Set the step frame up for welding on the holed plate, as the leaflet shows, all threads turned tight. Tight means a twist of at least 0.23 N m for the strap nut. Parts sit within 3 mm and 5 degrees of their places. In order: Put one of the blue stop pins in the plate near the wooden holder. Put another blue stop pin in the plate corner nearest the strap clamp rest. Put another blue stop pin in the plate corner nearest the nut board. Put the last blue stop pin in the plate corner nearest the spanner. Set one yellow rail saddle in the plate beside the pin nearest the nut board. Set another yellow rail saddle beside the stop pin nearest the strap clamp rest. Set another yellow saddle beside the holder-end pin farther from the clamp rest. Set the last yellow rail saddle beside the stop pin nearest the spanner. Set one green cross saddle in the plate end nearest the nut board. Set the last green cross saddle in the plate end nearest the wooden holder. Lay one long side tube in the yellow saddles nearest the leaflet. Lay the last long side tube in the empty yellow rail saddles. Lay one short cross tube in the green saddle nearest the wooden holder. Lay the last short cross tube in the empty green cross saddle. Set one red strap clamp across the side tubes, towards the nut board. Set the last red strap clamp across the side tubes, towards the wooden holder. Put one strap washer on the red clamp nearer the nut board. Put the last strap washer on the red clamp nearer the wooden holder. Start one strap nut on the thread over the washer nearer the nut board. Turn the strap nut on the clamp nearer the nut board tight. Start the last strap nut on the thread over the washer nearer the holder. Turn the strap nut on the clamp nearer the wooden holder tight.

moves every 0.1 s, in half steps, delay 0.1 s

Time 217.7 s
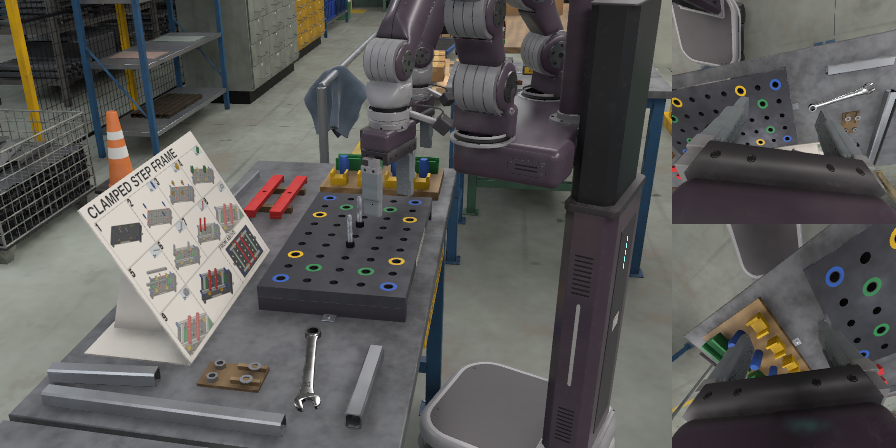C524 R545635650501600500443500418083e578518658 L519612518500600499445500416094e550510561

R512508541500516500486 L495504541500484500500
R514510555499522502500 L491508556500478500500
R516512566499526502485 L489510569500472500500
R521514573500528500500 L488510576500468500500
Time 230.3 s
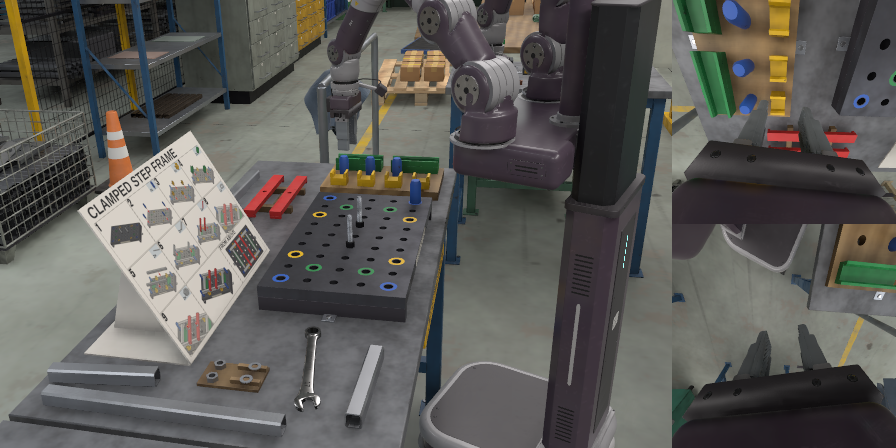C524 R598624708499600498400498494040e617506679 L503636675500600499462499407041e533528636

R563488589505492496500 L495518581502514501500
R557490577504492495500 L497522550503510500500
R547492565502494497500 L498526523
R536492549502496497500 L500520507
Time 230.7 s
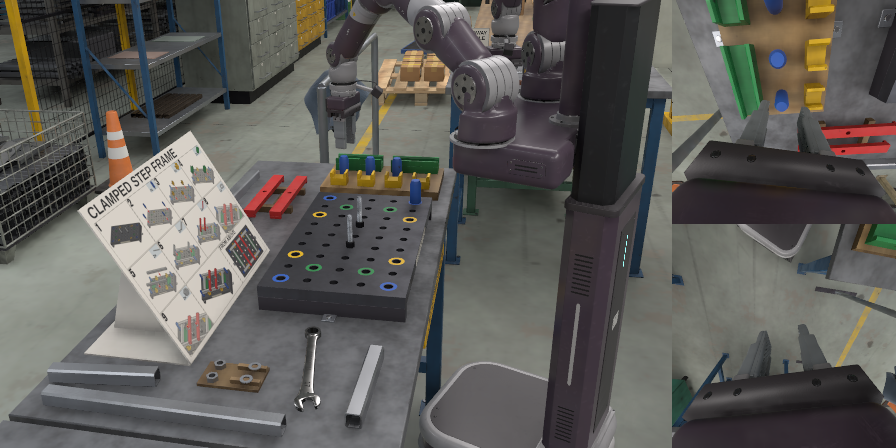C524 R610622726499600499401499489040e619507687 L502641690500600499454499411041e532539646

R525494533501496498500 L500512500
R516496519
R508496509
R503498502
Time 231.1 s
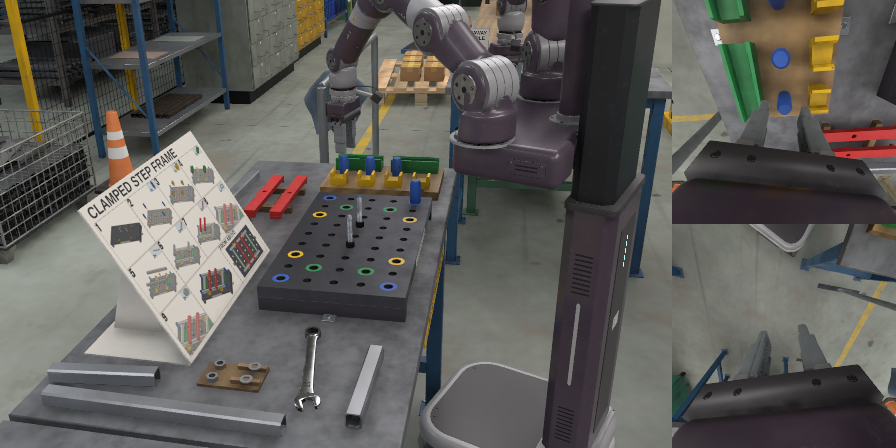C524 R615621732499600499401499486040e621508691 L502643690500600500454500411041e532541647

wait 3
L501498498
hold
R499496494 L500498497
hold
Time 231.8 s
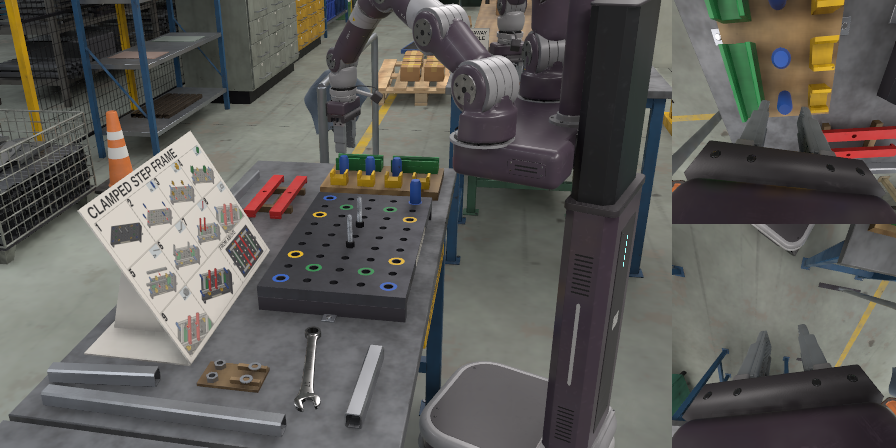C524 R615621733500600500401500486040e621508692 L502643691500600500454500411041e532541647

hold
hold
L497504498
L494512498
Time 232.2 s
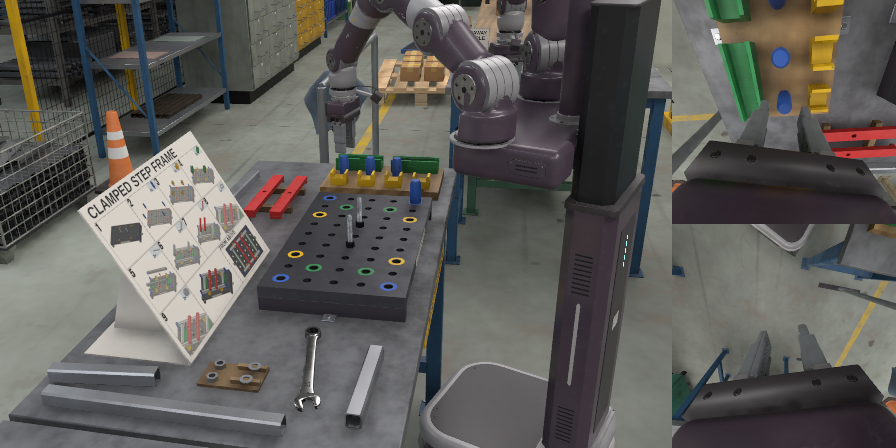C524 R615621732500600500401500486040e621508691 L502643690500600500454500411041e531541647

L494524498
L495534496
L498540496500500503500
L501538496
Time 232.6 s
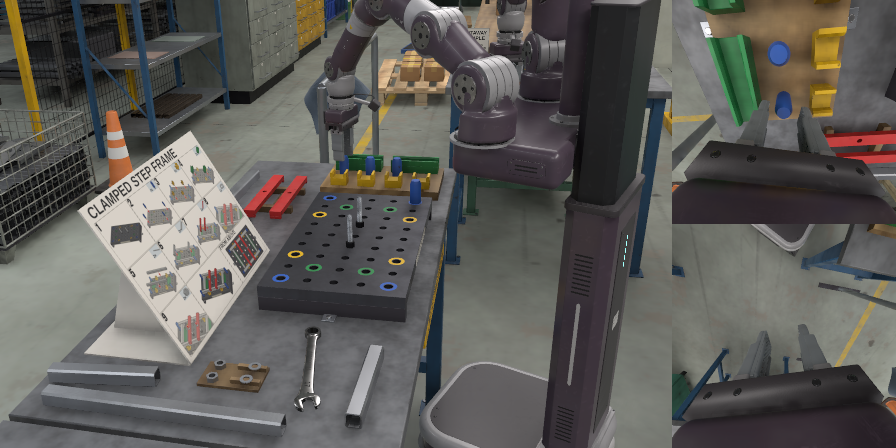C524 R615621733500600500401500486040e621508691 L500649691500600500454500411041e530545649

L502528497
L501518498
hold
L500500497
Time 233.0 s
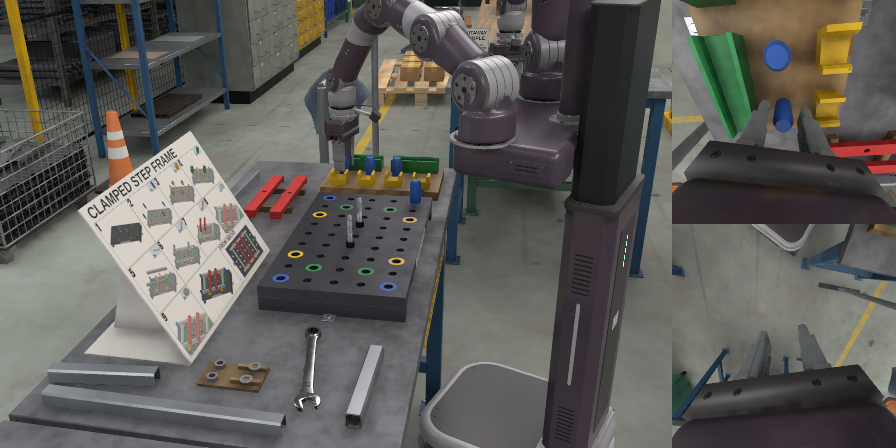C524 R615621733500600500401500486040e621508691 L500656690499600500454499411041e529549650

L500498497500500500480
hold
hold
hold
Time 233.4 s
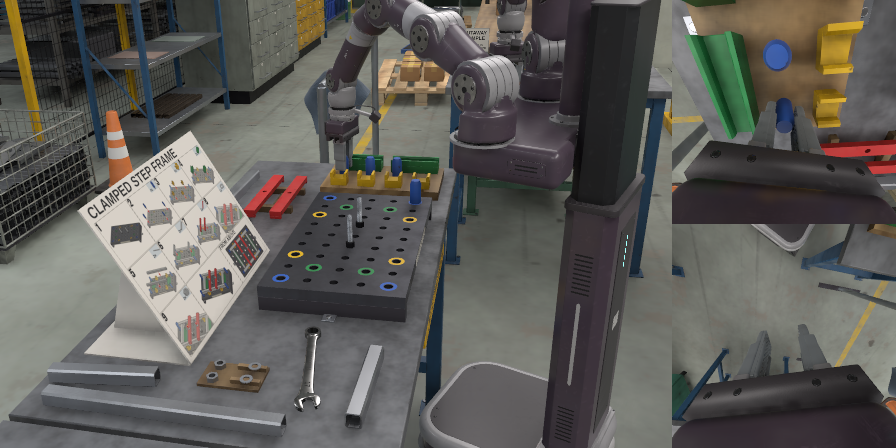C524 R615621733500600500401500486040e621508691 L500656690499600500454499411024e529550651

L500496497500500500490
L500492497500500500490
L500484497500500500490
L501470498
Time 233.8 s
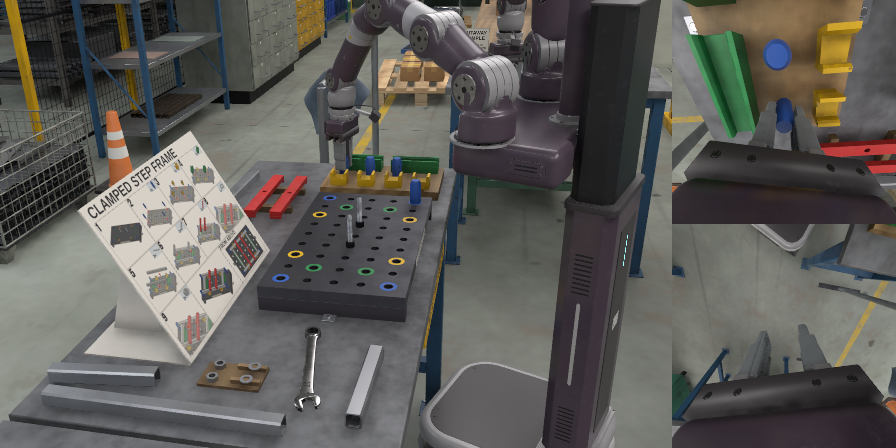C524 R615621733500600500401500486040e621508691 L500655690499600500454499411024e529549650

L502458497
L502454497
L500454497
L498466499
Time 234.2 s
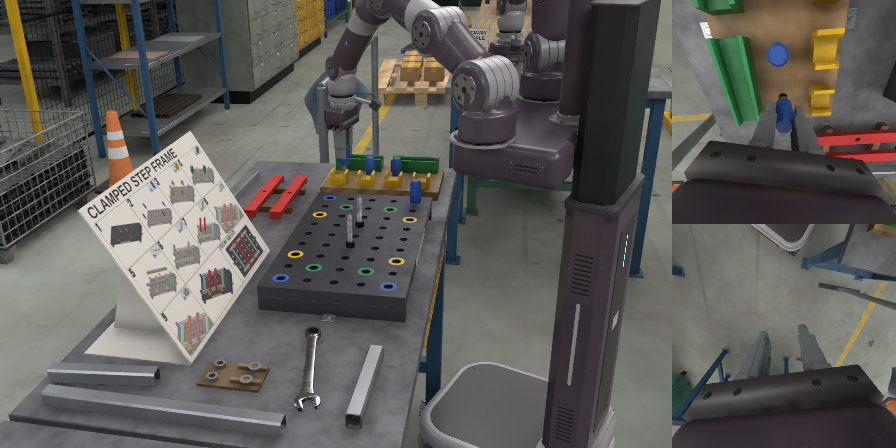C524 R615621732500600500401500486040e621508691 L501647690499600500454499411024e530544648

R500498497 L501480498
L501490498
hold
L500496497
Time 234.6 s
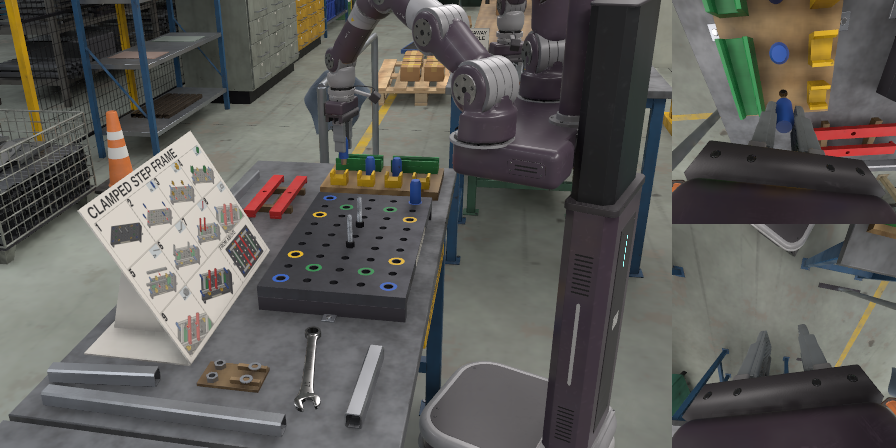C524 R615621732500600500401500486040e621508691 L500643690499600499454499411024e531542647

hold
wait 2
L501488498
L500480493
L498474476501502498500
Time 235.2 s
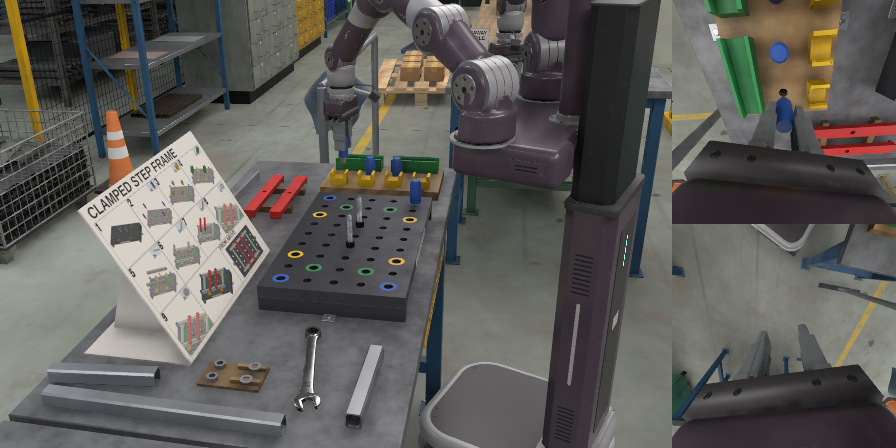C524 R615621732500600500401500486040e621508691 L500643690499600500454499411024e531541647

L495472454
L489478427
L487488410
L485492399
